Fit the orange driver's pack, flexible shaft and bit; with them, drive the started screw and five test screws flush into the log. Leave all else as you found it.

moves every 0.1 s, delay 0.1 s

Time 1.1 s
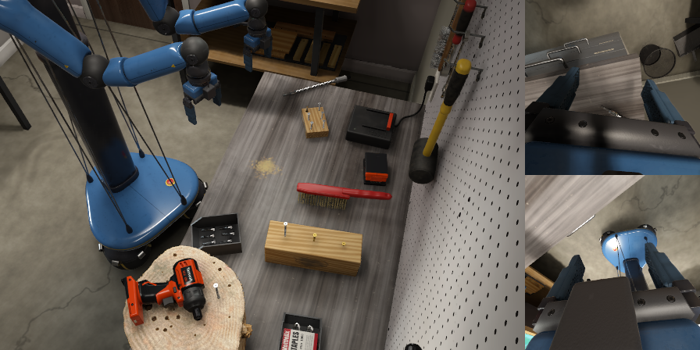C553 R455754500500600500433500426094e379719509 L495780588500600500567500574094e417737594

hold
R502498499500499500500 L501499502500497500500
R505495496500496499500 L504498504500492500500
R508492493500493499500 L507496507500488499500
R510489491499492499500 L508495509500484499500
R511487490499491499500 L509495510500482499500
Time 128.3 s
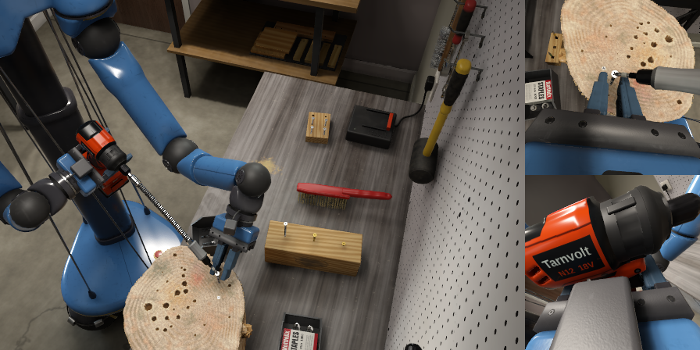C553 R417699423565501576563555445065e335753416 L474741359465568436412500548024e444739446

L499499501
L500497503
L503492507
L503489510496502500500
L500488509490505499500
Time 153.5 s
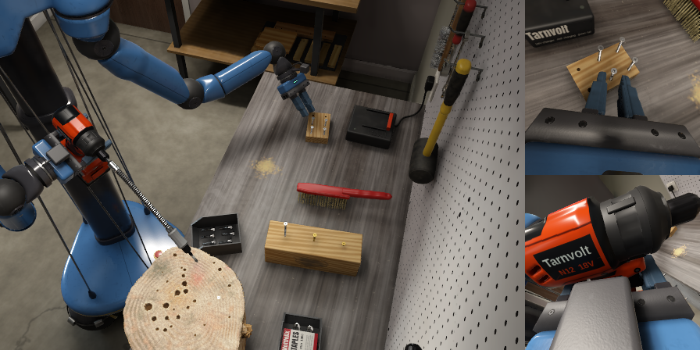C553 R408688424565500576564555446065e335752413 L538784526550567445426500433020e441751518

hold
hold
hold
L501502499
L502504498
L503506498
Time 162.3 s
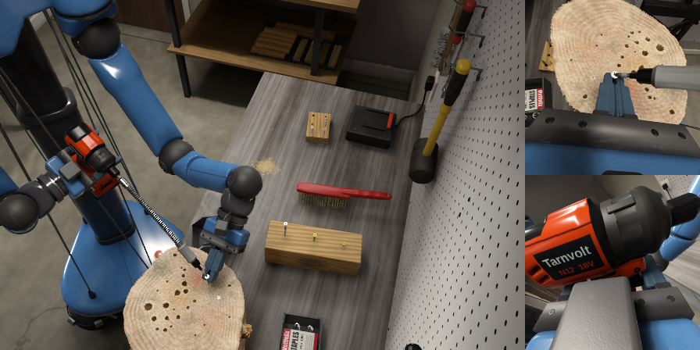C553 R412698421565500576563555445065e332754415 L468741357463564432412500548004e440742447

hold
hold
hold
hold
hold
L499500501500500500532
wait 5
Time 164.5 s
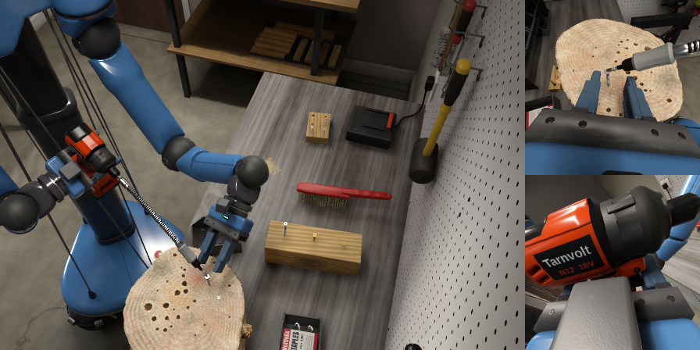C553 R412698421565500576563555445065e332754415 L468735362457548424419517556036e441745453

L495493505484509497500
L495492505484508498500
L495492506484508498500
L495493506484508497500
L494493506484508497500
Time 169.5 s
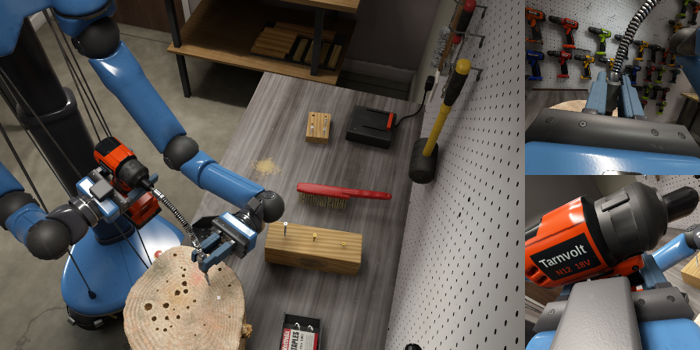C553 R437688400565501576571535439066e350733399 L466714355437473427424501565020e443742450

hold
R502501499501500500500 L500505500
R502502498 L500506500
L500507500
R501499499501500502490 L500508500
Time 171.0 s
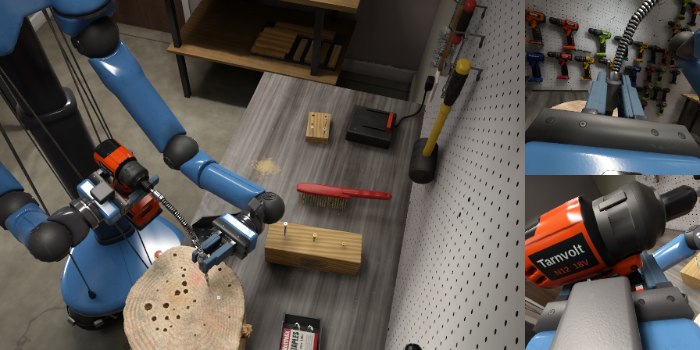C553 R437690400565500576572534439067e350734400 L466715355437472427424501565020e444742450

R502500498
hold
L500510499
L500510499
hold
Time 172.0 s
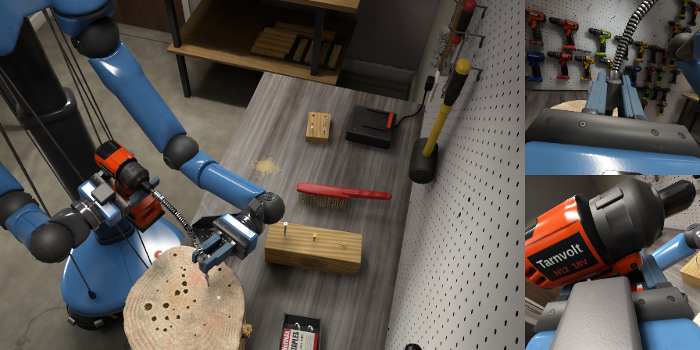C553 R437691399565500576571534439067e350734400 L466715355437472427424501565020e444742450

hold
hold
hold
hold
hold
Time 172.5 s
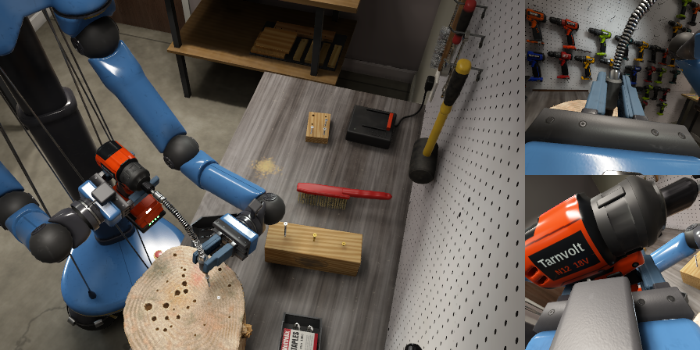C553 R437691399565500576571535439064e350734400 L466715355437472427424501565020e444742450

R501499499500500501495
L499509500
L499509500
R501499499500499501500 L499509501
hold
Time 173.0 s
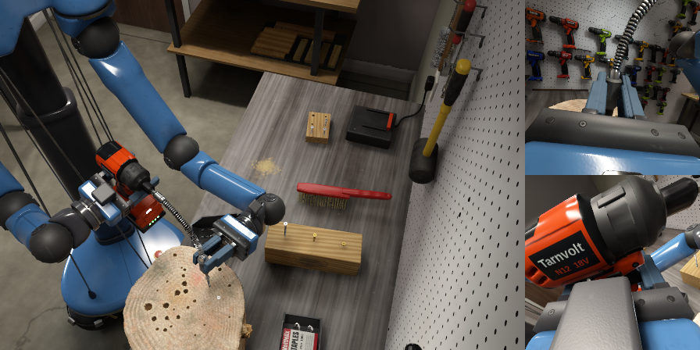C553 R437691399565500576571535439063e350734400 L466716355437472427424501565020e444742450

L499509501
R501498499500500501510
R501498499500500501504
hold
L500507501
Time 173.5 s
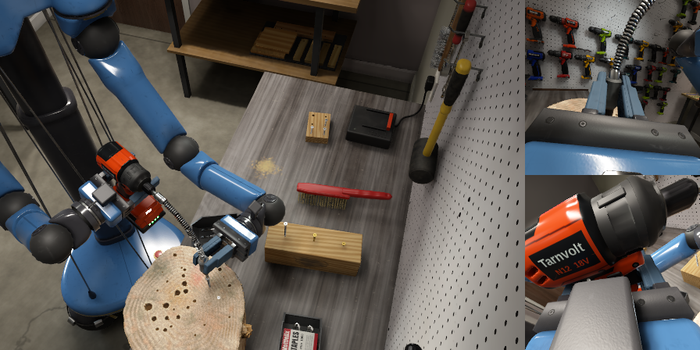C553 R438691399565500576571536439063e350734400 L466717355437473427424501565020e443742450

hold
R501500500
hold
hold
hold
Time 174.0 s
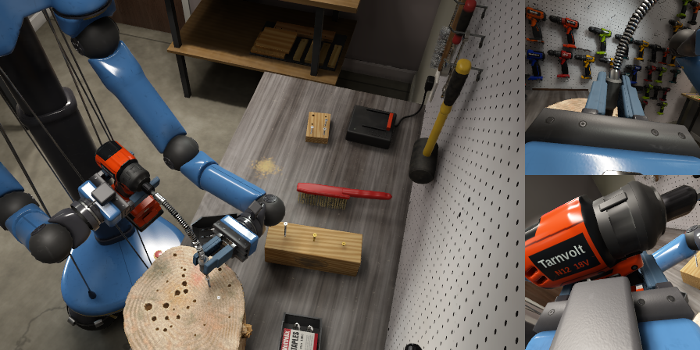C553 R437691399565500576571535439067e350734400 L466717355437472427424501565020e443742450

R501500499500500501490
hold
R501501499
R501502499 L500508501
R501502499 L499509501
R502502500 L499509501
R502502500501500502494 L499509501
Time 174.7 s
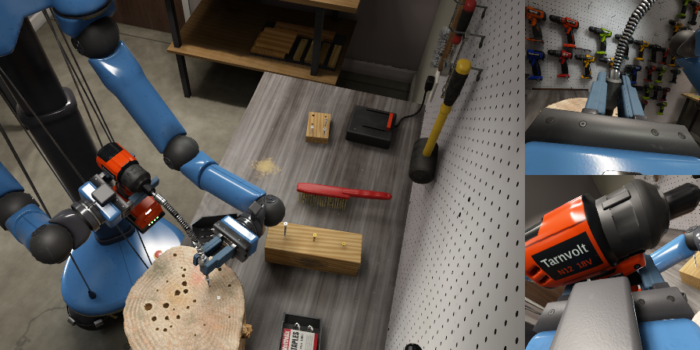C553 R437692399565500576571534439062e349734400 L466717355437472427424501565020e443742450

R501502499 L500509501
R501502499 L500509501
R501502499 L499509501
R501502499 L499509501
R501502499 L500509501
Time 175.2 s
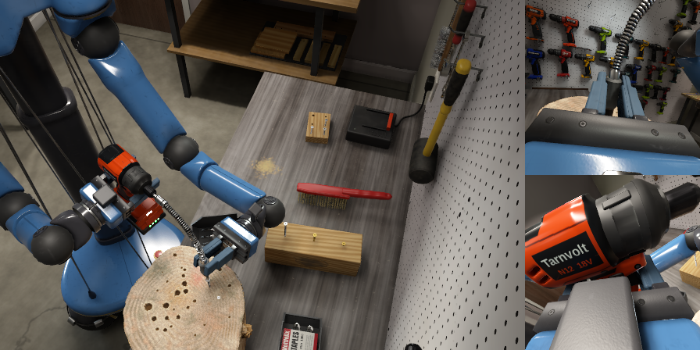C553 R437693399565500576571534439062e349735401 L466719355437472427424501565020e443742450

R501502500 L500509501
R501502500
R501502499 L500508501
R501502499 L500508501
R500502500 L499508501
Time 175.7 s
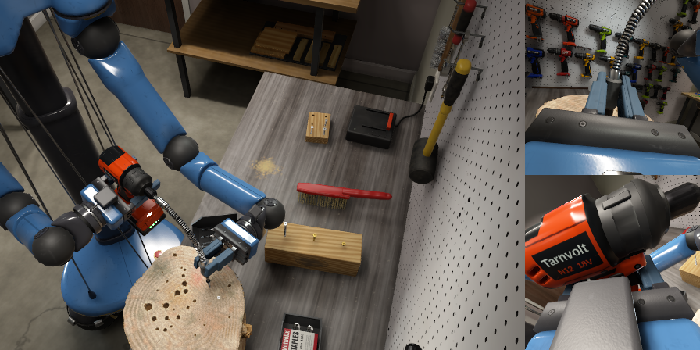C553 R438694399565500576571535439062e349736401 L466720355437473427424501565020e443742450

R500502500 L499508502
R501502500 L500508501
R501502499 L500508501
R501502500 L500508501
R501502500 L500508502
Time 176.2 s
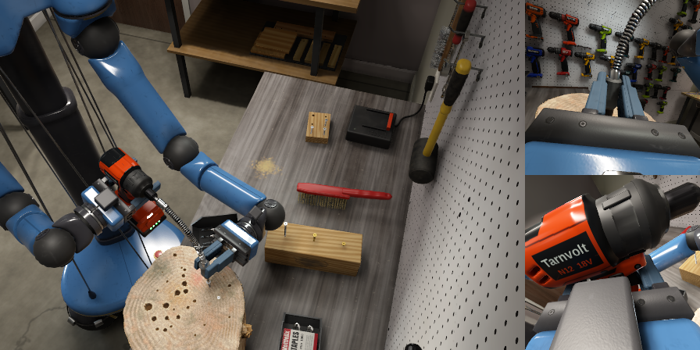C553 R437696399565500576571535439062e348736401 L466722355437472427424501565020e443742450

R501502500 L500508502
R501502499 L500508501
L500508501
R501501500 L500508502
R501502500 L500508502
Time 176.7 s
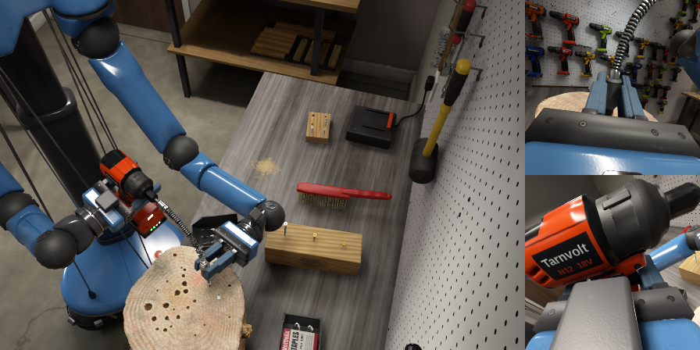C553 R437697399565500576571535439062e348737401 L466723355437472427424501565020e443742450

R501502500 L500508502
R501502500 L500508502
R501502500 L500508501
R501502499 L500508501
R501502499 L500508502
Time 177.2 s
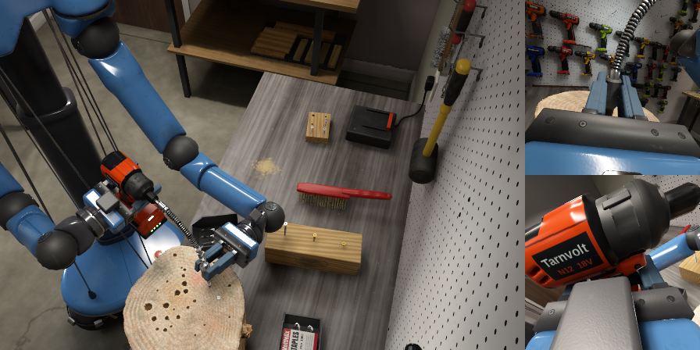C553 R437698399565500576571535439062e348737402 L466724355437472427424501565020e443742450

R501502499 L500508502
R501502500 L500508502
R501502500 L500509502
R501502500 L500509502
R501502500 L500509502
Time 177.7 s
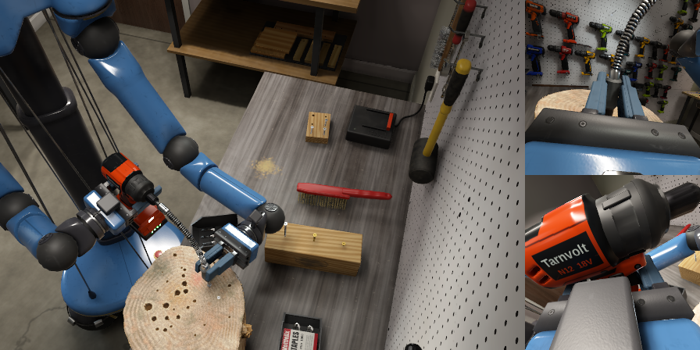C553 R437700399565500576571535439062e347738402 L466726355437472427424501565020e443742450

R501502499 L500509501
R501502499 L500509501
R501502499 L500509502
R502502500 L500510502
R502502500
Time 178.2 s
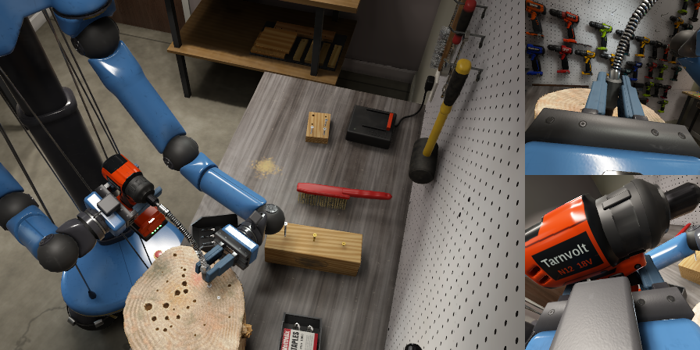C553 R437701399565500576571534439062e347738403 L466727355437472427424501565020e443742450

R501502499 L500509502
R501502499501499502510 L500509502
R501502499501499502505
R502502500
hold
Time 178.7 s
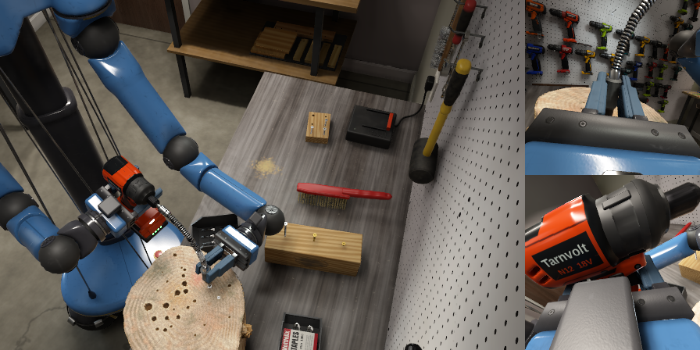C553 R437702399565500576572534439065e347739403 L466728355437472427424501565020e443742450

hold
hold
hold
R501499499
hold
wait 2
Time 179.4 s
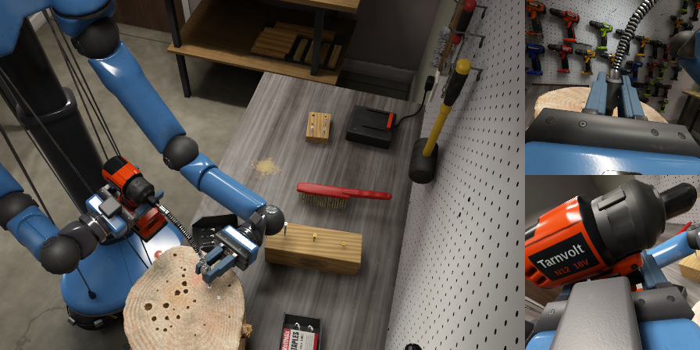C553 R437703399565500576572535439067e347739403 L466728355437472427424501565020e443742450

R501499500500500501492
L500507502
hold
hold
hold
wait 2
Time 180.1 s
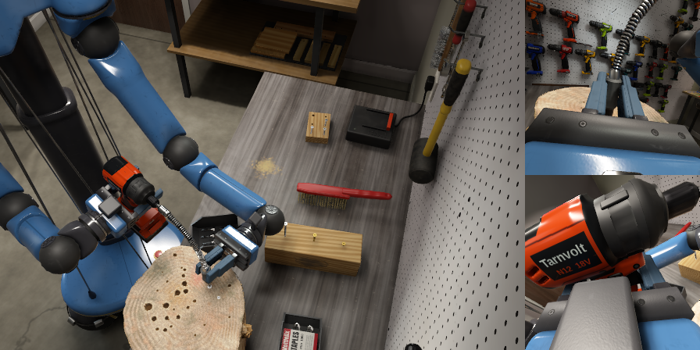C553 R437703399565500576572534439063e347739403 L466728355437472427424501565020e443742450

R502500499501500502495
hold
L500507502
R501499500 L500507502
L500507502
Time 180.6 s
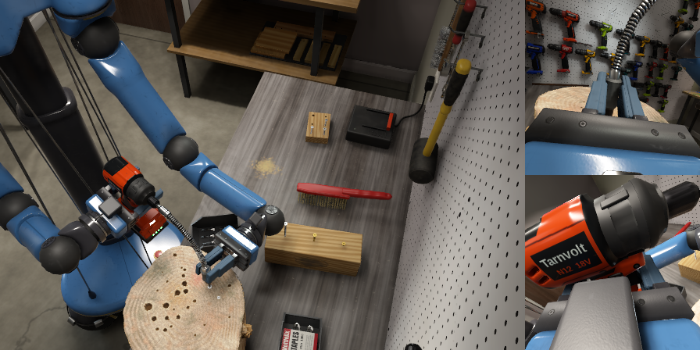C553 R437703399565500576571534439063e347739403 L466728355437472427424501565020e443742450

hold
hold
hold
L500507502
hold
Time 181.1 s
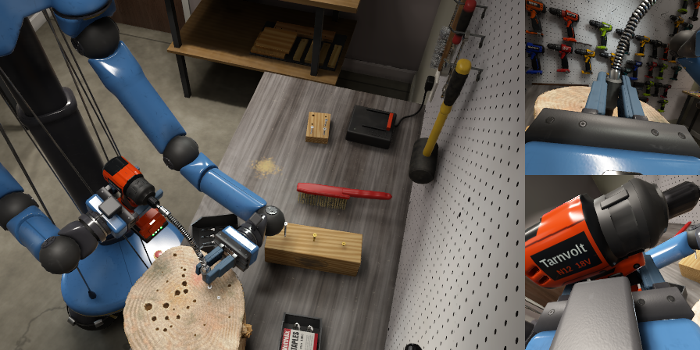C553 R437703399565500576571535439063e346739403 L466728355437472427424501565020e443742450

hold
R501499500500500501510
R501499500500500501504
hold
hold
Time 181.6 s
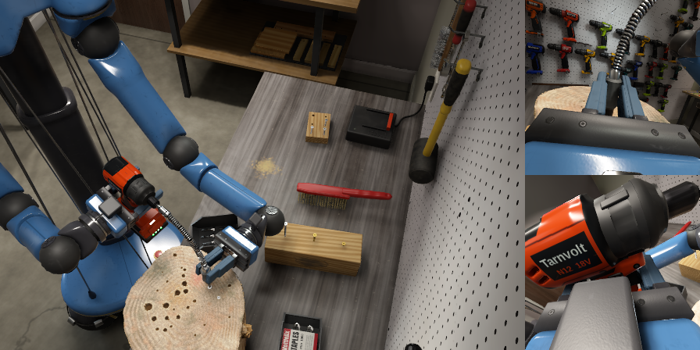C553 R437703399565500576571535439063e346739403 L466729355437472427424501565020e443742450

hold
hold
hold
R501499499500500501491
hold
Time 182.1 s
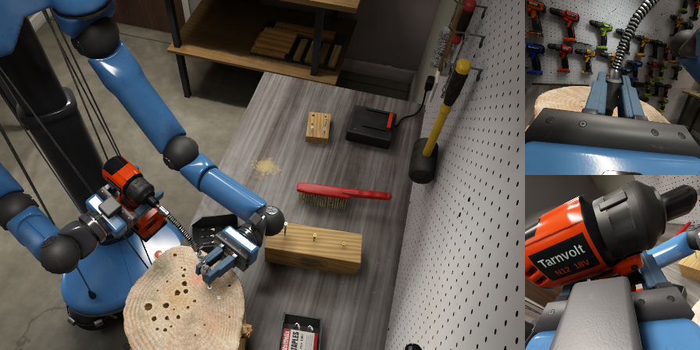C553 R437703399565500576571535439067e346739403 L466729355437472427424501565020e443742450

R501499500
hold
hold
hold
hold
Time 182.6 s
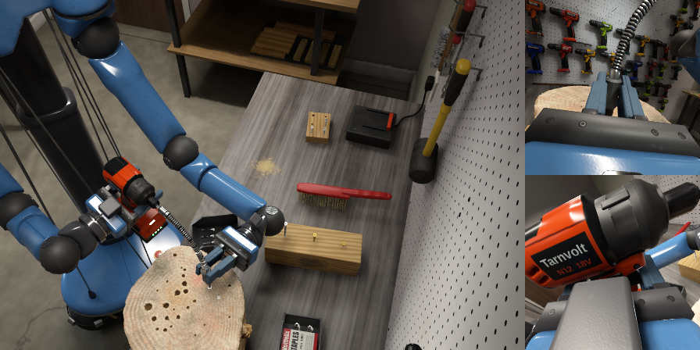C553 R437703399565500576571535439063e346739403 L466729355437472427424501565020e443742450

R501499500 L500506502
hold
hold
hold
hold
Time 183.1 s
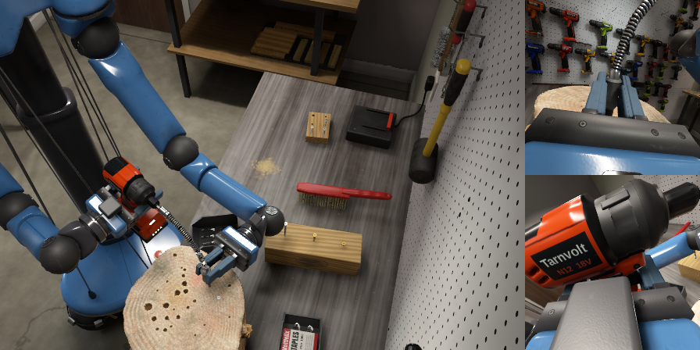C553 R437703399565500576571535439063e346739403 L466729355437472427424501565020e443742450

hold
R501499500
R501499500500499501510
R501499500500499501504
hold
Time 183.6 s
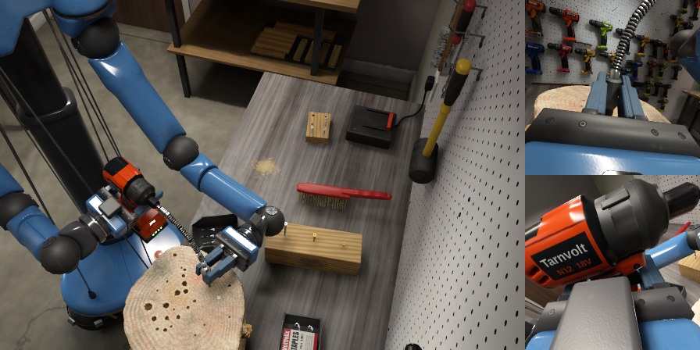C553 R437703399565500576571535439063e346739403 L466729355437472427424501565020e443742450

hold
R501499500501500502500
hold
hold
hold
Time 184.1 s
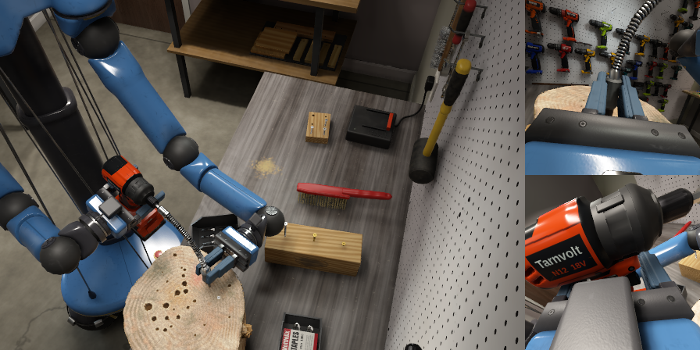C553 R437703399565500576571535439073e346739403 L466729355437472427424501565020e443742450

hold
hold
hold
hold
R501495500500500501497 L500500501
R501491500 L499493502
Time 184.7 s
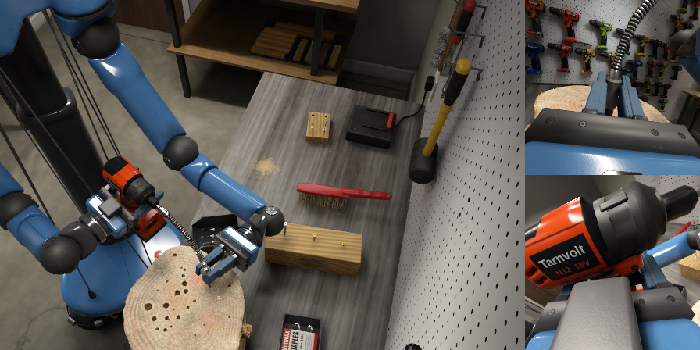C553 R437703399565500576571535439067e346739403 L466729355437472427424501565020e443742450

R498486504501500502497 L496483505499500497500
R492483510 L492475509494500493500
R484485518502500503500 L487475515490501490500
R478488523503500505500 L483480519488501487500
R476491525504500506500 L483483520487501486500
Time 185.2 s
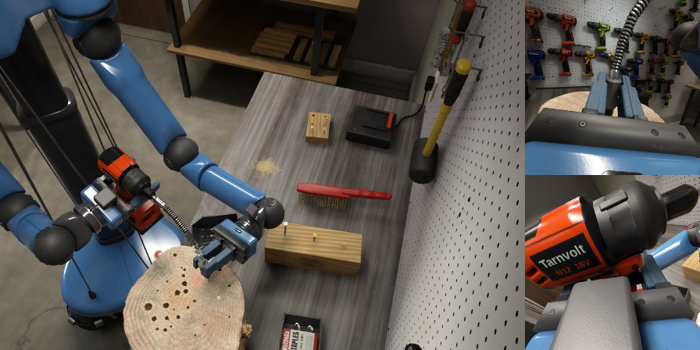C553 R435697403565500576571536439067e346740404 L464723357435475428424511564020e442744452

R476492525504499505500 L484485519487501486500
R478493524505499505500 L485488518487501486500
R478492524505500506500 L485489518487501486500
R478492524504500506500 L484489518487501485500
R477492525504499506500 L484489519486501485500
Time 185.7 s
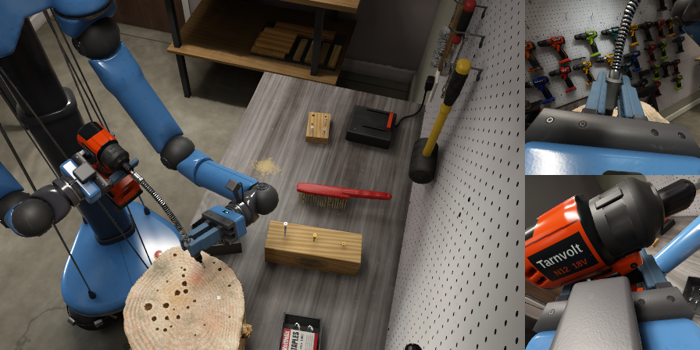C553 R422693416566500575568544441067e340748410 L457717366429477433431543558020e439748456

R477491525505499505500 L485490519487502486500
R478491524504499505500 L486491517488501486517
R481492520503499504500 L488493515489501488500
R485494516503499503500 L491494512491501491500
R492496509 L494496507495501495500
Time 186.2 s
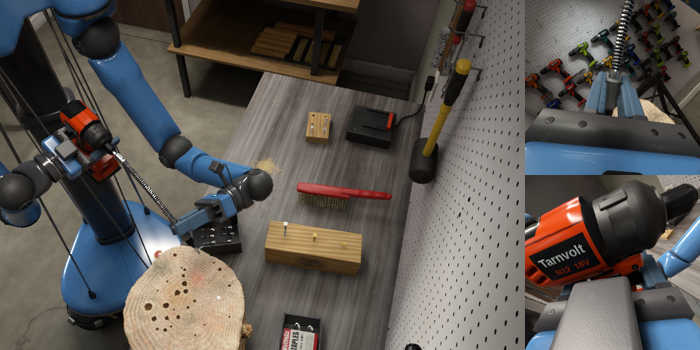C553 R411689429566500576564552444066e336753415 L451714375424482438446570546020e437750459

R496497504 L499499504
R498498501499500501500 L507501507
R499498501 L515503513
L521506519500499500500
L525508525502497501500
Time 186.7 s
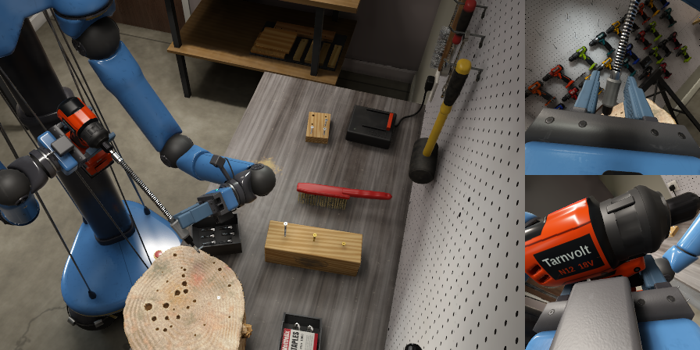C553 R409689430565500576563555445065e335753416 L453714379422482440449574544037e438750460

L526512533505492504500
L525516538508488506500
L525518540509486507500
L525518540510486507500
L524519540510486507500
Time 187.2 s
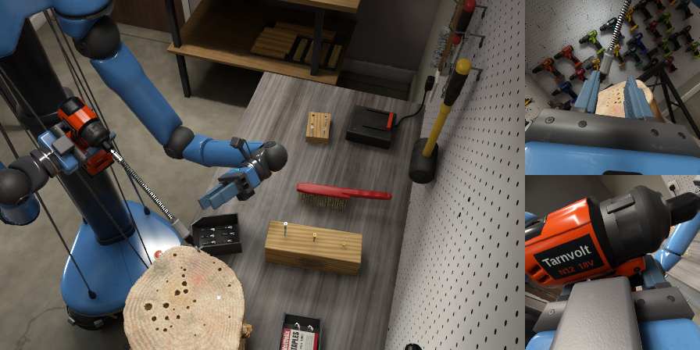C553 R409689431565500576563555445065e335753416 L468721396435484426436565541037e437755473

L522517537509487507500
L513510522505492505500
L504503507
hold
L499499500
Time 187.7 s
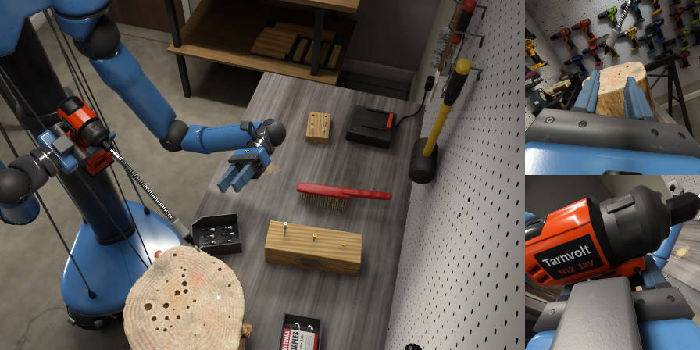C553 R409689431565500576563555445065e335753416 L477729411451488413423553536037e432759482

L500500503501500500500
L510507518504494503500
L519514533507489506500
R499497502 L523518540509486507500
L524518541509486507500
